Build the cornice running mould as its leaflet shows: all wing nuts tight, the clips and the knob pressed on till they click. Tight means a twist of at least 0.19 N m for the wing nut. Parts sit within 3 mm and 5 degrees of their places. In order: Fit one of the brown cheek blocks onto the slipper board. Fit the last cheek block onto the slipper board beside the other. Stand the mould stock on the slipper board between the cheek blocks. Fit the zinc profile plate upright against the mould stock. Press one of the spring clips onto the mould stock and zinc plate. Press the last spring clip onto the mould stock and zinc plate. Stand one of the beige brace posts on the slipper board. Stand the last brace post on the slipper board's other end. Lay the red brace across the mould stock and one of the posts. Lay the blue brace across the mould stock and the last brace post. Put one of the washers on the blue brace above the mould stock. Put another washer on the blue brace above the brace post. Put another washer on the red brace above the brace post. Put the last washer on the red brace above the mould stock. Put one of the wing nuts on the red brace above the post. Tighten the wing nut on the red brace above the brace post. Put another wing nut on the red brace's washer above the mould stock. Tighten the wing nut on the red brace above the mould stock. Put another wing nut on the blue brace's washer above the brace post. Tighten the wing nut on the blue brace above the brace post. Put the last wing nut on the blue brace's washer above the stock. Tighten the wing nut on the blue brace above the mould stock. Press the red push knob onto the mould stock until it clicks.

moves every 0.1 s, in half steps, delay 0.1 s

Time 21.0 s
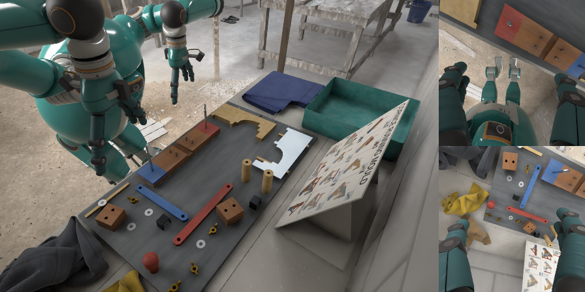C542 R449588353500600500523500597126t500425646i512574647m488574647e378547371 L466621456500600500478500403126t500575645i512426647m488426647e490574526

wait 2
R497500500
R491500498499502502500
R487502497497504500500
R483502496497504500500
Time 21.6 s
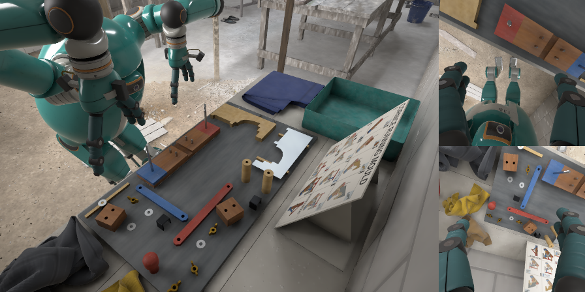C542 R447588353500600499524501597126t500425646i512574647m488574647e377547371 L466621456500600500478500403126t500575645i512426647m488426647e490574526

R478502495497504500500
R474504494497506500500
R468506494496508502500e472506500
R465510494497508503500e470510498
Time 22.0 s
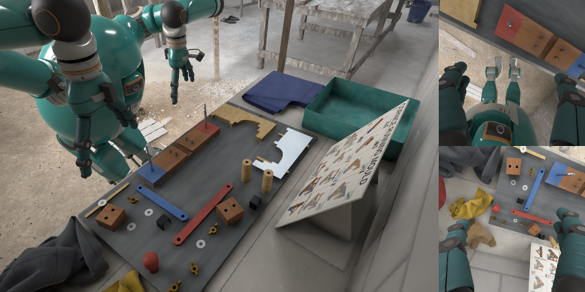C542 R442589352500600496529504596126t500425646i512574647m488574647e371548371 L466621456500600500478500403126t500575645i512426647m488426647e490574526

R463514495499508502500e469512497
R463516495497508500500e464514496
R463518498497508500500e464518496
R463522500499508502500e465520494
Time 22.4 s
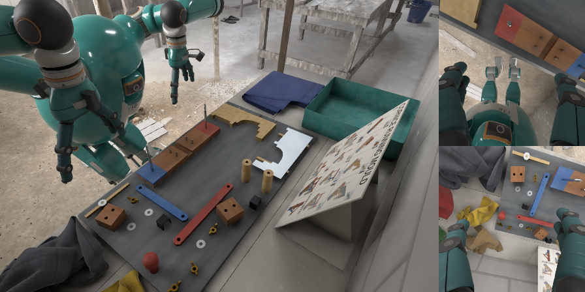C542 R433593351499600495534505594126t500425646i512574647m488574647e363551370 L466621456500600500478500403126t500575645i512426647m488426647e490574526

R465526502500508503500e467524493
R466528503502508501500e470526493
R469532505502506501500e470532493
R474532509502504501500e471532491
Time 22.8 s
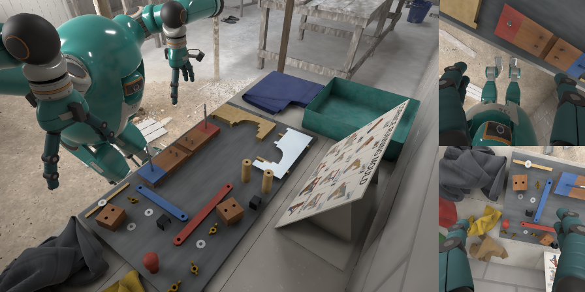C542 R426599351498600495540505592126t500425646i512574647m488574647e356557369 L466621456500600500478500403126t500575645i512426647m488426647e490574526

R477534512503502500500e475534489
R481534513503502500500e476534491
R486532514503502500500e482534490
R489530517503500500500e485532490
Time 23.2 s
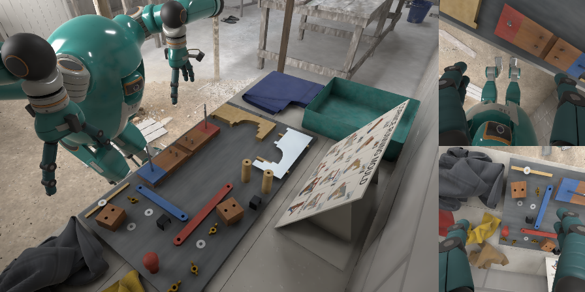C542 R422607354499600497541503591126t500425646i512574647m488574647e351564367 L466621456500600500478500403126t500575645i512426647m488426647e490574526

R491528516e489530491
R494526516503500500500e491528492
R496522515503498500500e492524494
R497516513e494520495
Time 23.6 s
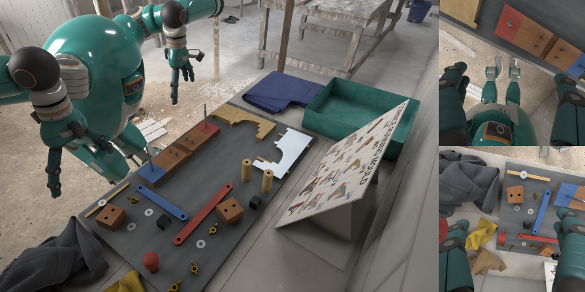C542 R420612358499600499540501591126t500425646i512574647m488574647e348570365 L466621456500600500478500403126t500575645i512426647m488426647e490574526

R498514512501498498500e495516496
R499510507e497512497
R499506504
R500502503
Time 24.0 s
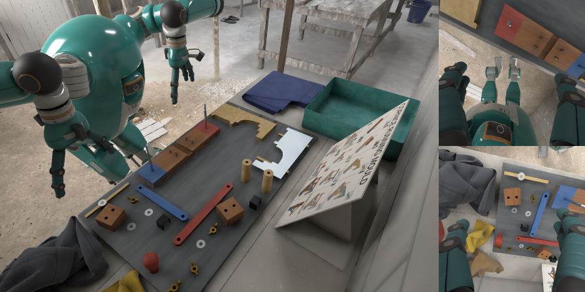C542 R420615360500600500540500592126t500425646i512574647m488574647e348573364 L466621456500600500478500403126t500575645i512426647m488426647e490574526

hold
hold
hold
R500518500t500507500i500493500m500493500
R500536500t500512500i500488500m500488500
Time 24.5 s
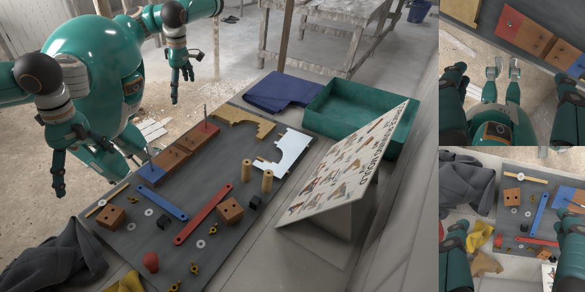C542 R420615360500600500540500592126t500425646i512574647m488574647e347573364 L466621456500600500478500403126t500575645i512426647m488426647e490574526

R500546500t500511500i500489500m500489500
R498550499t500509499i500490499m500490499
R498554499t500507500i500489500m500489500e493506502
R500554500t500506500i500489500m500489500
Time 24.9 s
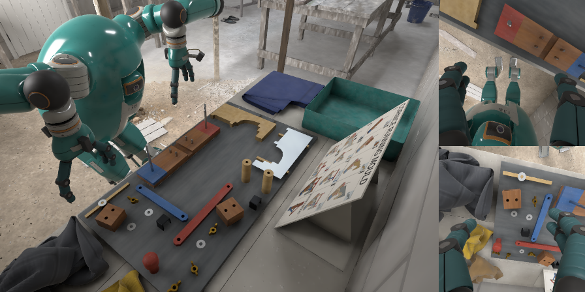C542 R420626360500600500540500592103t500439646i512559647m488559647e346573365 L466621456500600500478500403126t500575645i512426647m488426647e490574526

R500552500t500506500i500488500m500488500
R500552500t500506500i500489500m500489500
R500552500500500500500t500507500i500496500m500496500
R500552500t500508500i500495500m500495500e507504495
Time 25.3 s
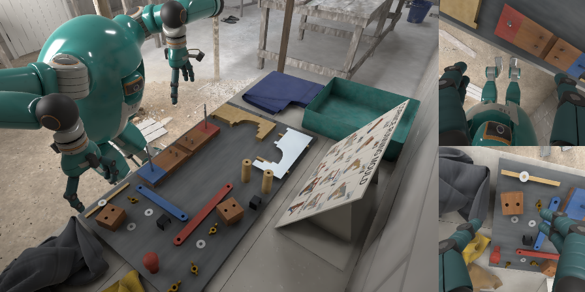C542 R420637360500600500540500592083t500446646i512546647m488546647e346573365 L466621456500600500478500403126t500575645i512426647m488426647e490574526

R500552500t500509500
R500550500t500500499
R497548500t500511499i500488499m500488499
R499540502t500502500i500499500m500499500
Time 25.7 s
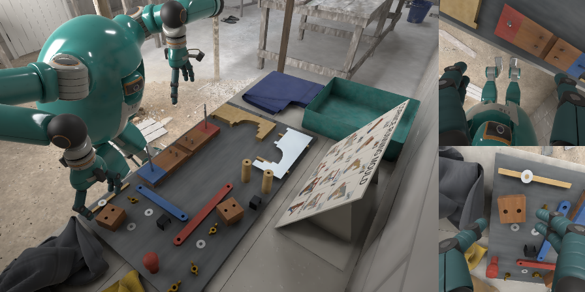C542 R420649360500600500540500592073t500453646i512543647m488543647e348573364 L466621456500600500478500403126t500575645i512426647m488426647e490574526

R500522500t500504500
hold
R500500500
hold
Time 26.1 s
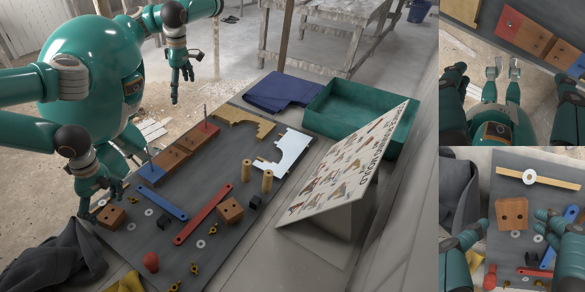C542 R420653360500600500540500592067t500457645i512541647m488541647e349572364 L466621456500600500478500403126t500575645i512426647m488426647e490574526

R501502498
R503514497502498501500
R504526498
R506530500500498500500
R503530500e509508492
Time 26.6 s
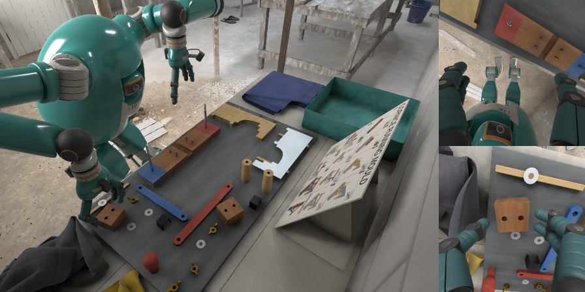C542 R421657359499600501539500592067t500457645i512542647m488542647e352572362 L466621456500600500478500403126t500575645i512426647m488426647e490574526

R500530500
R500526500
R500516500
hold
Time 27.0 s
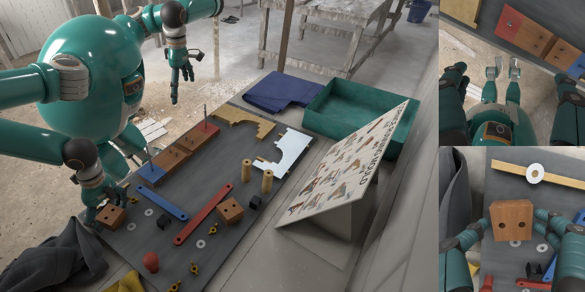C542 R421663359500600501538500592067t500457645i512542647m488542647e354573361 L466621456500600500478500403126t500575645i512426647m488426647e490574526

hold
Rt500504500i500496500m500496500
Rt500512500i500488500m500488500
Rt500512500
Rt500504500i500497500m500497500
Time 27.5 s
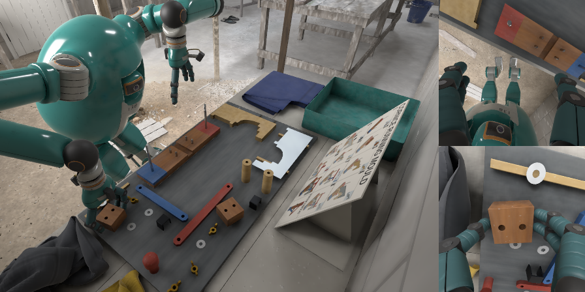C542 R421663359500600500539500592055t500464646i512536647m488536647e354573361 L466621456500600500478500403126t500575645i512426647m488426647e490574526

Rt500514497i500490498m500490498
Rt500527492i500480495m500480495
Rt500534487i500474492m500474492
Rt500532488
Rt500533487i500472492m500472492
Rt500532488
Ri500473493m500473493
R500496500t500531489
R500480500
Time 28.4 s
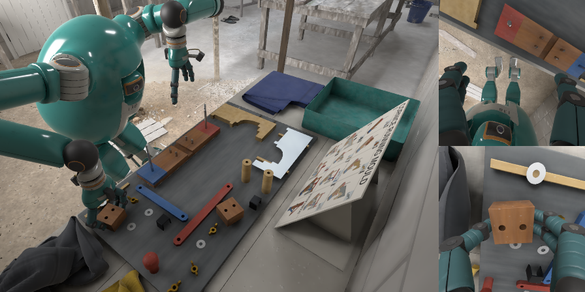C542 R421663359500600500539500592049t500467645i512534646m488534646e353573361 L466621456500600500478500403126t500575645i512426647m488426647e490574526

R503460505500496500500
R513444524500486500500
R526434543500474500500
R536430557500464500500e520508488
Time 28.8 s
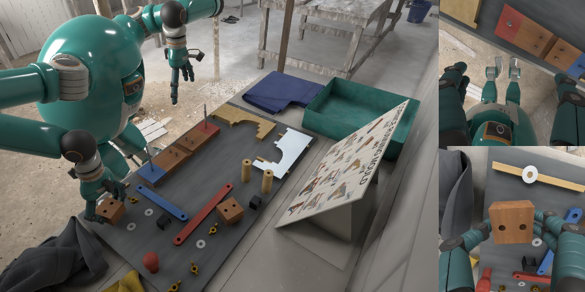C542 R423653363500600500532500595049t500467645i512534646m488534646e352573362 L466621456500600500478500403126t500575645i512426647m488426647e490574526

R541432566502458501500e535512480
R543432567502458501500
R544432569500458500500
R543432570500456500500
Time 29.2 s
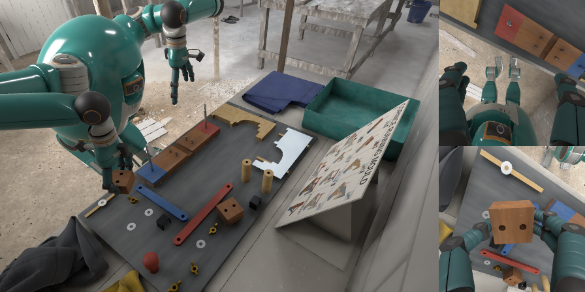C542 R432638377500600500501500600049t500467645i512534646m488534646e362574357 L466621456500600500478500403126t500575645i512426647m488426647e490574526

R543434570502456501500
R546444576503454500500
R550460581503450500500
R553486583502446501500
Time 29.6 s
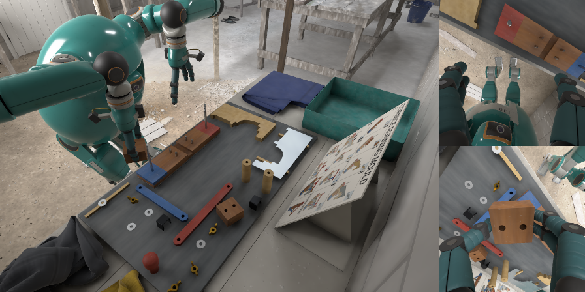C542 R442625393500600500466500594049t500467645i512534646m488534646e382573353 L466621456500600500478500403126t500575645i512426647m488426647e490574526

R553512583500446500500e615494506
R546542576501454498500
R537564565501460498500
R530578554502466501500
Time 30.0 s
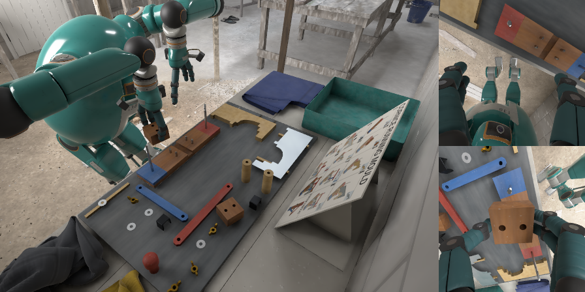C542 R452630410499600500434500575049t500467645i512534646m488534646e405574355 L466621456500600500478500403126t500575645i512426647m488426647e490574526

R526576543500472500500
R518564528501482498500
R508548515501490498500
R502526507
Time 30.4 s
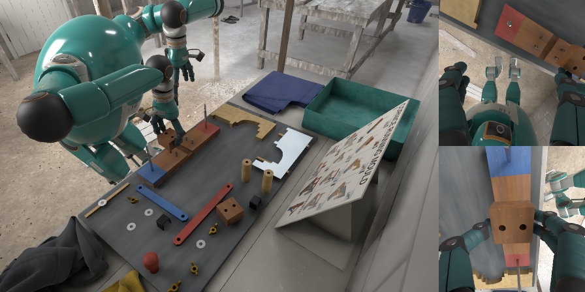C542 R457645418499600500421499562049t500467645i512534646m488534646e417580357 L466621456500600500478500403126t500575645i512426647m488426647e490574526

hold
hold
hold
R498510499
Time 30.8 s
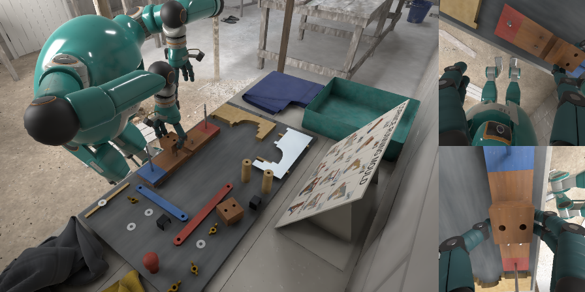C542 R457647419499600500421500561049t500467645i512534646m488534646e417580357 L466621456500600500478500403126t500575645i512426647m488426647e490574526

R498520499
R500518500
R500510500
R500506500500498500500
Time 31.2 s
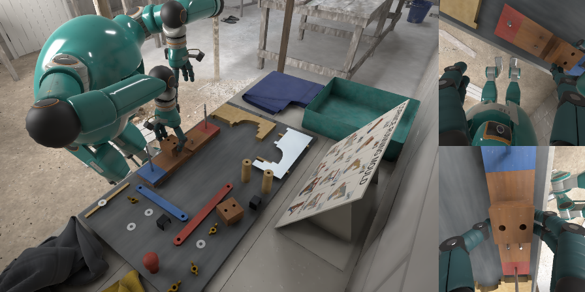C542 R457650419499600500421500561049t500467645i512534646m488534646e417582357 L466621456500600500478500403126t500575645i512426647m488426647e490574526

R500508500
R500512500500500500500
R500514500e505498504
R500514500
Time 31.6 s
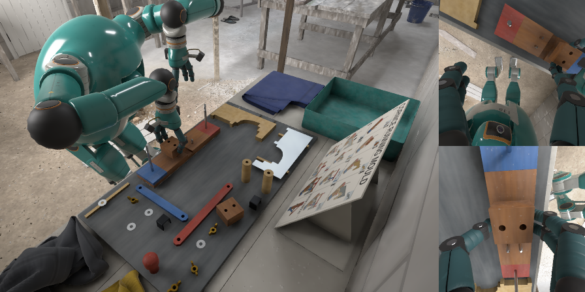C542 R457653419499600500420499561049t500467645i512534646m488534646e418582357 L466621456500600500478500403126t500575645i512426647m488426647e490574526

R500514500
R500516500
R500514500
hold
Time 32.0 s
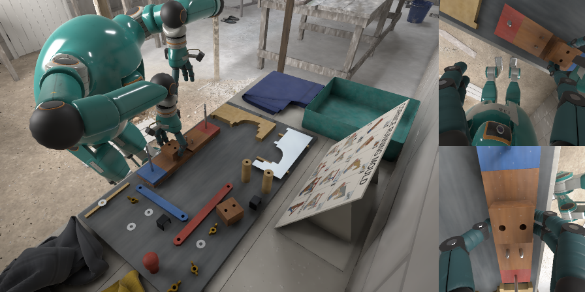C542 R457656419499600500420499560049t500467645i512534646m488534646e419583357 L466621456500600500478500403126t500575645i512426647m488426647e490574526

hold
Rt500523493i500480495m500480495
Rt500508498i500493499m500493499
Rt500499500i500501500m500501500
Rt500498500i500502500m500502500
Rt500497500i500503500m500503500
Rt500497500i500504500m500504500
Rt500493500i500506500m500506500
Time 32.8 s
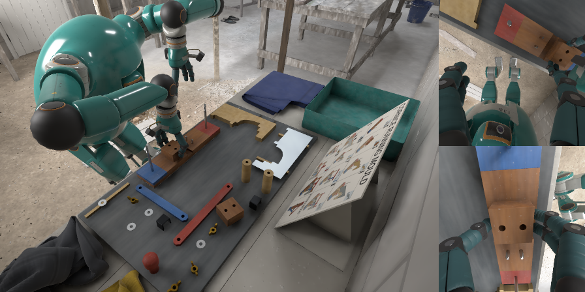C542 R457656419499600500420500561057t500463645i512537646m488537646e419583357 L466621456500600500478500403126t500575645i512426647m488426647e490574526

Ri500504500m500504500
Rt500496500
hold
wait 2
R500480500 L510496516t500492500i500508500m500509500
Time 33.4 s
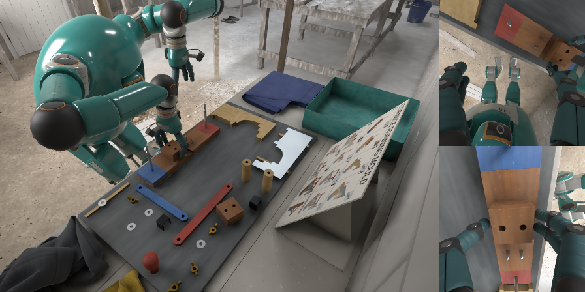C542 R457656419499600500420500561065t500458645i512541646m488541646e419583357 L466621456500600500478500403126t500575645i512426647m488426647e490574526

R503460497500504500500 L520494532t500488500i500512500m500512500
R517448480500520500500 L525496545t500489500i500511500m500511500
R535446462500538500500 L528500547t500491499i500511499m500511499
R549462442499556502500 L530502549t500493500i500511500m500511500
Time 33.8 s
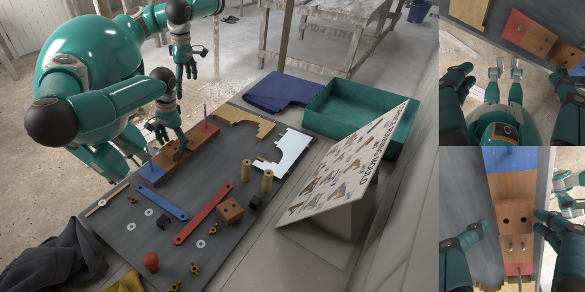C542 R460647416499600500427500569066t500458645i512541646m488541646e415579357 L471620464500600499478499403108t500564646i512438647m488438647e492575535

R559482430499568502500 L530504549t500494500i500511500m500511500
R563500425500574500500 L530504549t500494500i500512500m500512500
R562508424498574499500e500500500 L530502549t500493500i500512500m500512500
R562510424498574499500 L530502549t500493500i500512500m500512500
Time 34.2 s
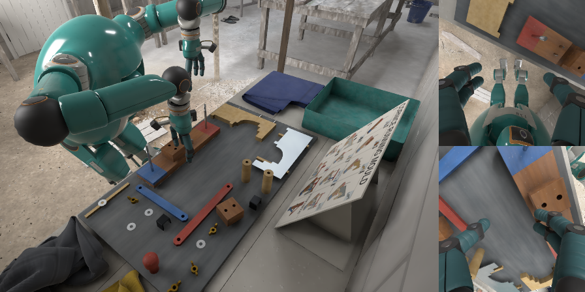C542 R473644401499600501471499596066t500458645i512541646m488541646e414580356 L477621474500600500478500403087t500556646i512451647m488452647e493576547

R563510425498574499500 L530502549t500492500i500505500m500505500
R563512425497574500500 L531502547t500491500i500505500m500505500
R563512425497572500500 L529502546t500491500
R563512425498572499500 L530502549t500501500i500501500m500501500
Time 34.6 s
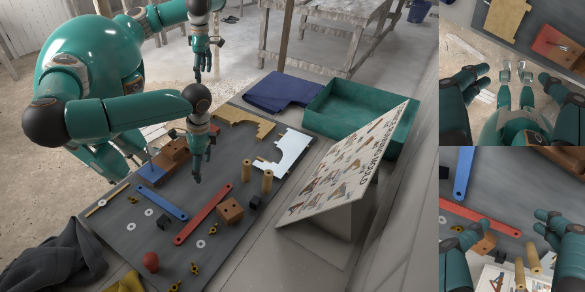C542 R488647382499600501533499594066t500458645i512541646m488541646e419582358 L485621486500600500478500403067t500545646i512460647m488461647e492578559

R562512427497572497500 L530502549t500494499i500508499m500508499
R558512431497570497500 L526506543t500497500i500501500m500501500
R551514436498562499500 L522510536
R536524454498542499500 L513506522t500497500
